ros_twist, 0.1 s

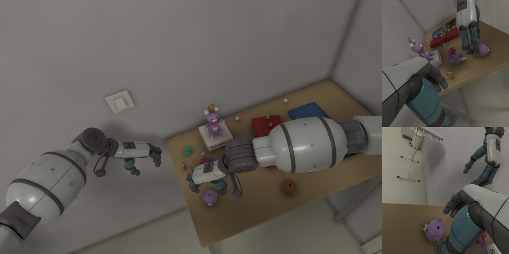R 475 343 73, 0 -1 -100, 9 100 -1, 71, tips 21 13 153, 30 104 155, 6 105 154. L 531 589 112, 0 0 -100, -57 82 0, 61, tips 21 -17 153, 30 -98 155, 6 -99 154. Base. Camera 128 224 872, 61 22 -76, 15 -98 -16

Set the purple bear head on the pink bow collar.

right_twist: {linear: {x: -0.024, y: 0.002, z: -0.086}, angular: {x: -0.02, y: 0.04, z: 0.07}}
right_gripper: {position: 0.063}
right_thumb: {thumb_x: 0.000, thumb_y: 0.000, thumb_z: 0.000}
right_index: {index_x: 0.000, index_y: -0.010, index_z: 0.000}
right_middle: {middle_x: 0.000, middle_y: -0.010, middle_z: 0.000}
left_twist: {linear: {x: 0.000, y: 0.000, z: 0.000}, angular: {x: 0.00, y: 0.00, z: 0.00}}
left_gripper: {position: 0.062}
left_thumb: {thumb_x: 0.000, thumb_y: 0.000, thumb_z: 0.000}
left_index: {index_x: 0.000, index_y: 0.000, index_z: 0.000}
left_middle: {middle_x: 0.000, middle_y: 0.000, middle_z: 0.000}
cmd_vel: {linear: {x: 0.000, y: 0.000}, angular: {z: 0.00}}
